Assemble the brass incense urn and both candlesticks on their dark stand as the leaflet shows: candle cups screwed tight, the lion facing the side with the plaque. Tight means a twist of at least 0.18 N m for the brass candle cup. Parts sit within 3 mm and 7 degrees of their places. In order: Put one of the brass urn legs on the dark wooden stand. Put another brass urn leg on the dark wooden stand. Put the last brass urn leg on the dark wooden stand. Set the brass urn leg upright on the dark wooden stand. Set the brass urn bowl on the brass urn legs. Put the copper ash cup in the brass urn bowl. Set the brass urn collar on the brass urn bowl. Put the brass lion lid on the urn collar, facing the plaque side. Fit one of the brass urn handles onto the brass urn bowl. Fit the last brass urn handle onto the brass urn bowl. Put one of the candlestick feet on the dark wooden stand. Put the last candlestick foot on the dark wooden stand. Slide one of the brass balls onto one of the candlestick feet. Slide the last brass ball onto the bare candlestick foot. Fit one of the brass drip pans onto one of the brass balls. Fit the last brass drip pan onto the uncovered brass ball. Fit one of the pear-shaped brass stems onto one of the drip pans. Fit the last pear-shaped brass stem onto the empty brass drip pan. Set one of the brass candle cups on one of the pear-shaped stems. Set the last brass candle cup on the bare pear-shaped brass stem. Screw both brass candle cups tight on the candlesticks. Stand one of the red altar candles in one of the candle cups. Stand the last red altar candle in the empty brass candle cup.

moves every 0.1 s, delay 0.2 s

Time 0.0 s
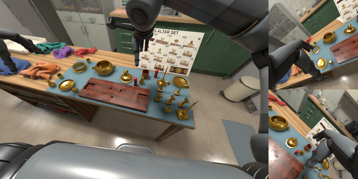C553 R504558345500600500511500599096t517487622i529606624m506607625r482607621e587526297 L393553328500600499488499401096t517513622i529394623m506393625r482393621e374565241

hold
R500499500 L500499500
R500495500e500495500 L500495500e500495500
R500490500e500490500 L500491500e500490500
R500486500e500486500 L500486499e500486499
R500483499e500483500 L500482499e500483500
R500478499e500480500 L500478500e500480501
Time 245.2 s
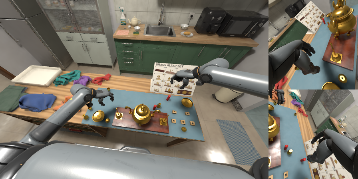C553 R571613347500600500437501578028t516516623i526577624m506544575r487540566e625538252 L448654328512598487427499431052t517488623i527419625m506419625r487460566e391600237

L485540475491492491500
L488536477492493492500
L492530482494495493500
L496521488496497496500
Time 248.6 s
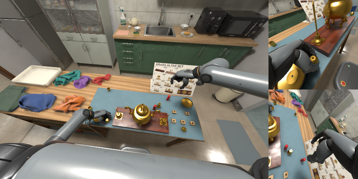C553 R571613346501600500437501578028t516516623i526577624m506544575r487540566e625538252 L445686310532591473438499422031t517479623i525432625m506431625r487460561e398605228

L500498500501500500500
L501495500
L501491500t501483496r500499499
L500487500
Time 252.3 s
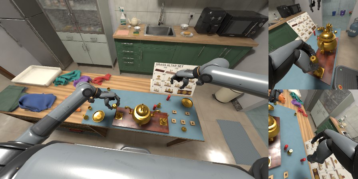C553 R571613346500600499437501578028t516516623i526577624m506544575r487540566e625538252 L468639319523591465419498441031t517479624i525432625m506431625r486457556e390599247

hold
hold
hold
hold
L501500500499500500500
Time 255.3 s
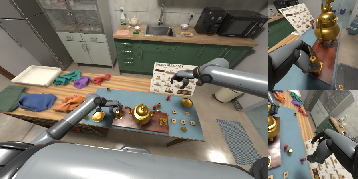C553 R571613346501600500437501578028t516516623i526577624m506544575r487540566e625538252 L469668318524590464419498441031t516478623i525432625m506431625r486457556e397605246

hold
hold
hold
Rt501499501i500501501m500500501
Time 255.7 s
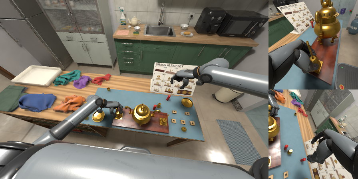C553 R571613346500600499437501578029t516516624i526578625m506544575r487540566e625538252 L469669318523590464419498441031t516478623i525432625m506431625r486457556e397606246

Rt500493501i501508502m500501511
Rt500483501i502519501m500510531
Rt501479499i502521499m500538545
Rt501480498i502519497m500559536
Rt500486497m500544518
Rt500493498m500525501
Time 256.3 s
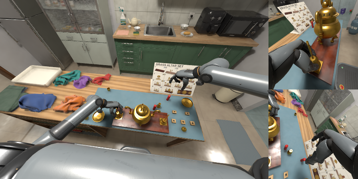C553 R571613346500600499437501578079t517494624i529601625m506578623r487540566e625538252 L469669318523590464419498441031t516478623i525432625m506431625r486457556e397606246

Rm500512499
Ri500501500
hold
Rm500501500
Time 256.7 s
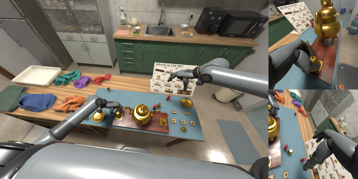C553 R571613346500600499437501578096t517487622i529606623m506606625r487540566e625538252 L469669318523590464419498441031t516478623i525432625m506431625r486457556e397606246

Lt503483496
hold
hold
hold
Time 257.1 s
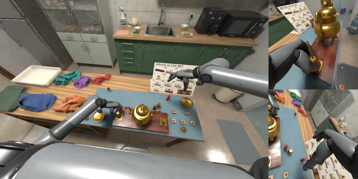C553 R571613346500600499437501578096t517487622i529606623m506607625r487540566e625538252 L469669318523590464419498441031t517478623i525432625m506431625r486457556e397606246

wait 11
R503506495499499501500t500510502i500497501m500497500 L499501500500501500500t502488498i500507499m500506498
R506514489498498502500t500516502i499492501m500491500 Lt501497500i500502500m500502500
R512524482497498504500t500517501i499489501m500488500 Lt500501500i500499500m500499500
R516532476496497505500t500512500i499488500m500488500 L500500499t499501500i500499500m500499500
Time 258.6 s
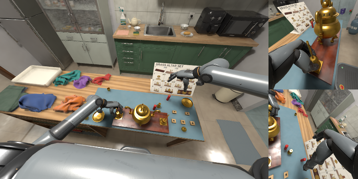C553 R572615345500600498436501577096t517492623i529604624m506605625r487540566e625538251 L469669318523590464419498442031t517479624i525431625m506431625r486457556e397606247

R518538472496496505500i499488500m500488500 L499496501t500502500i500498500m500498500
R520540470495496505500t500507500i499488500m500488500 L497491503500499500500t500502500i500498500m500498500
R520541470494496506500t500507500i500500501m500501500 L495483507t500506500i501492500m500493500r500501502
R520541470494495506500t500512500i500500501m500500499r500500499 L493476509501498501500t500508500i501490500m500490500r500502506
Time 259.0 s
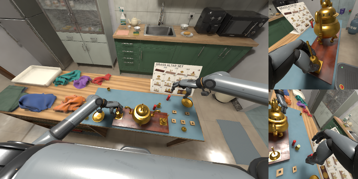C553 R579629334493599493433500574065t517507623i527588625m506590625r487540566e626540247 L468668319523590464419498442036t517481624i526429625m506428625r486457556e397605247

R519541470495495506500t500501500i500498500m500497500r500500501 L489472510503493502500t500505500m500492500r500503507e493494492
R520541469495495505500i499494499m500495500 L483472509505486503500r500502506
R520540469494495505500i500499499m500495500r500500501 L473477506507479505500r500500505
R520539468494496505500i500497499m500496500e499521504 L464484502508473508500
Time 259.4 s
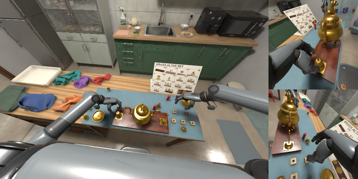C553 R588650319483597483427500568054t517514624i527584625m506585624r487540567e627547245 L463656323524592471426498432052t517487624i527419625m506419625r487460563e393602243

R520539468494496505500t500508500i500497500r500500499 L458494498509470509500e507497448
R519537470494496504500t499500500i500498500 L455502495509469510500r500500501e520504446
R515533473495496504500t500499500 L454508493507469512500e530509450
R511528478496497503500t500496500 L455510493505469513500
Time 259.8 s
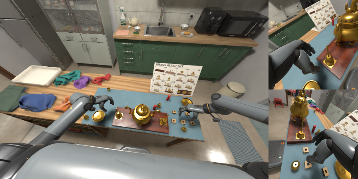C553 R596665307478594474423500564049t517516624i527581625m506581624r487540567e627557247 L448652325522597490456501410052t517487624i527419625m506418625r487459566e396601222

R506520486r500500501 L460511493504472512500
R502511493499499500500 L467511494503477510500
R500504497 L477508496501484508500
R499501499 L486505498500490505500
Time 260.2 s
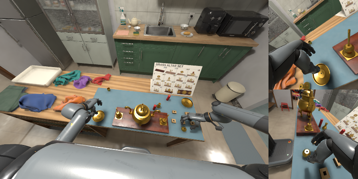C553 R599676298475592469421500561052t517513624i527581625m506581624r487540567e625564247 L427656322504600505501504400052t517487624i527419625m506418625r487460567e411606208

L494503499
L498502500500499501500
L500501500
R500500500
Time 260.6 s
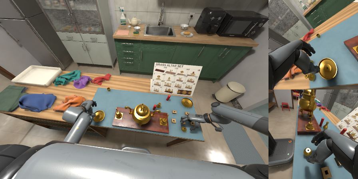C553 R599676298476592469421500561052t517513624i527581625m506581624r487540567e625564247 L423658322499600505510505401052t517487624i527419625m506418625r487460567e415607207

hold
hold
R499503499
R498506498
R497509497
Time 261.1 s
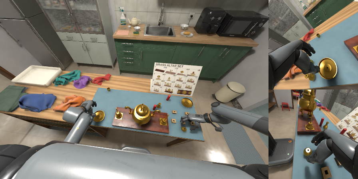C553 R599677297476592469421500561052t517513624i527581625m506581624r487540567e625565247 L424658322499600505510505401052t517487624i527419625m506418625r487460567e415607207

R496512496499500500500
R496514495
R496513495t500503500i500497500m500497500
R497510496t500505500i500495500m500495500
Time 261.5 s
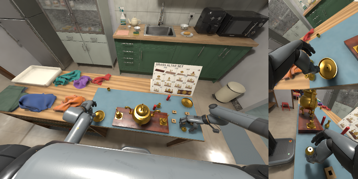C553 R597682295475591468421500561052t517513624i527581625m506581624r487540567e624568247 L424658322499600505510505401052t517487624i527419625m506418625r487460567e415607207

R498506497
R499503499t500504500i500495500m500495500
Rt500504500i500495500m500495500
R500500500i500495500m500495500
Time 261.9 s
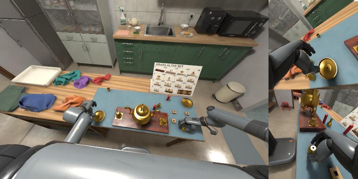C553 R597685295475591468421500561041t517518624i526575625m506575624r487540567e624570248 L424658322499600505510505401052t517487624i527419625m506418625r487460567e415607207

Rt500499500i500495500m500495500
Ri500495500m500495500
Ri500495500m500495500
Ri500495500m500501500
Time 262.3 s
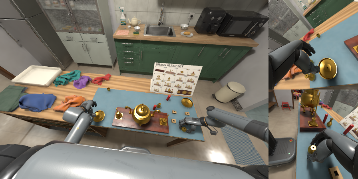C553 R597685295476591468421500561035t517518624i526569625m506569625r487540567e624570247 L424658322499600505510505401052t517487624i527419625m506418625r487460567e415607207

Rt500502500i500499500m500499500
Rt500509499i500498499m500497499r500500499
Rt501514498i500496499m500494498r500500497
Rt501511499
Rt501512498i500495499r500500497
Rr500500497
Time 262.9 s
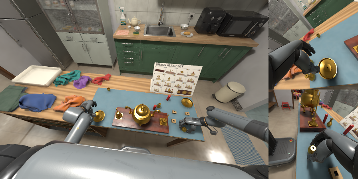C553 R597685295476591468421500561032t517519624i525568625m506568624r487540565e624570247 L424658322499600505510505401052t517487624i527419625m506418625r487460567e415607207

Rr500500497
R500499500t501511498m500495498r500500497
R500498500501499501500
R500495500r500500497
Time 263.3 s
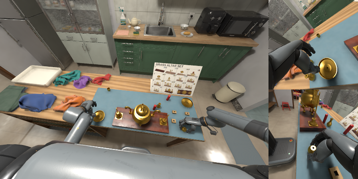C553 R597685295475591468421500561031t517520624i525568625m506568624r487540561e624570247 L424658322499600505510505401052t517487624i527419625m506418625r487460567e415607207

R500490500
R500487500
R499487500i500494498r500501499
R499489500t501513497m500494498
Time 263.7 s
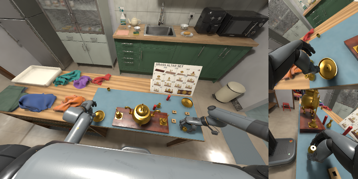C553 R597681294475592468420499560031t517520624i525568625m506568624r487540558e625568246 L424658322499600505510505401052t517487624i527419625m506418625r487460567e415607207

R500493500t501514497i499493498m500493498r500501499
Rt501516496i499492498m500492497r500501499
Rt501516497r500501499
Rr500501499
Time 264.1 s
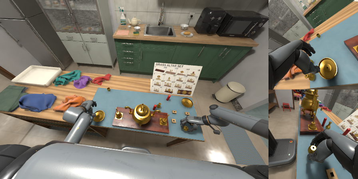C553 R597678295475592468420499560031t517520623i525567624m506568624r487542557e625565245 L424658322499600505510505401052t517487624i527419625m506418625r487460567e415607207

hold
hold
R497494506
R493487513
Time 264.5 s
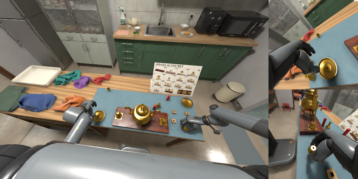C553 R597678295475591468420499560031t516520623i525567624m506568624r486542556e625566245 L424658322499600505510505401052t517487624i527419625m506418625r487460567e415607207

R487477522500500499500e501486509
R481469527e501482511
R476463530
R473461528
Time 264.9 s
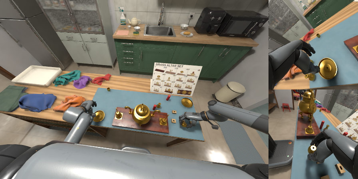C553 R591669303476592468420500560031t516520623i525567624m506568624r486542556e626560248 L424658322499600505510505401052t517487624i527419625m506418625r487460567e415607207

R470460523
R466460517500500499500
R463460510
R462462504
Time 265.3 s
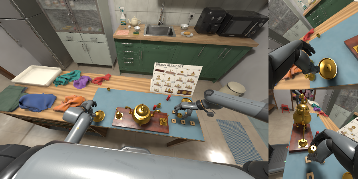C553 R576650314477592468420501560031t516520623i525567624m506568624r486542556e626553250 L424658322499600505510505401052t517487624i527419625m506418625r487460567e415607207

R465469498e500484499
R470477496499500500500e499486502
R479486496e499492502
R488492498t503516497m500492498
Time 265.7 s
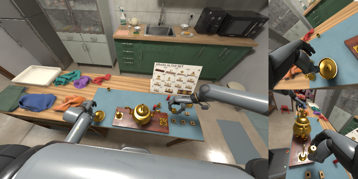C553 R563639314478592467420502560031t516520623i525567624m506568624r486542556e626545250 L424658322499600505510505401052t517487624i527419625m506418625r487460567e415607207

R495497499
hold
hold
hold
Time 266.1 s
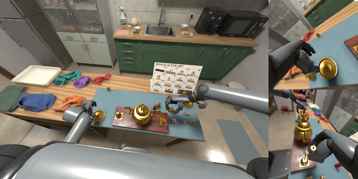C553 R560637313477592467420502560031t517520623i525567624m506567625r486542556e626544251 L424657322499600505510505401052t517487624i527419625m506418625r487460567e415607207

hold
R498500497
R496500493501500500500
R496501488
R496502487501500500500
R498502490
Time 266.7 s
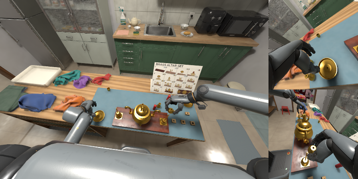C553 R559637310477592468420501560031t517520623i525567624m506567625r486542556e626543249 L424657322499600505510505401052t517487624i527419625m506418625r487460567e415607207

R500502495
hold
R500500500
Rt500516496
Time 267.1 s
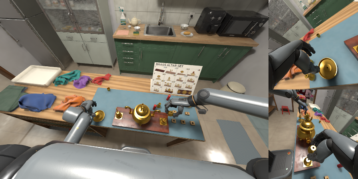C553 R558638307477592468420501560031t518520623i525567624m506567625r486542556e627543248 L424657322499600505510505401052t517487624i527419625m506418625r487460567e415607207

hold
hold
hold
R499501501
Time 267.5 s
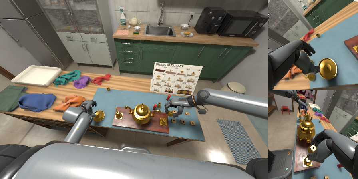C553 R558638307477592468420501560031t516520623i525567624m506567625r486542556e627543248 L424657322499600505510505401052t517487624i527419625m506418625r487460567e415607207

R499502501500501499500
R499502501
R498502501
R498503501
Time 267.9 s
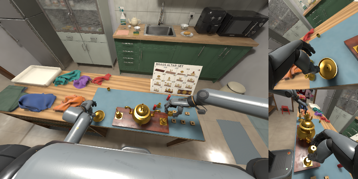C553 R558639308478592469421502561031t516520623i525567624m506567625r486542556e626543248 L424657322499600505510505401052t517487624i527419625m506418625r487460567e415607207

R499503500
R500502500
R501502500
R501502499t502516497m500492497
